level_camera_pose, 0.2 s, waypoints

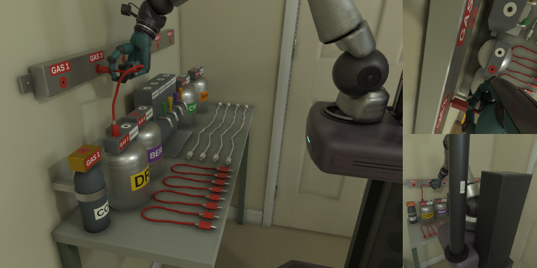R -232 175 751, -59 32 -74, 8 94 33, 0, tips 18 39 104, 19 54 106, 7 44 65, -9 41 57, -21 41 52. Base. Camera 508, 0 41 91, 100 0 0
R442544438441532426508594533000t500500500i500500500m500500500r500500500l500500500 B500500500

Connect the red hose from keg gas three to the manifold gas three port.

Rt504525482i506476480m500500498r499501499
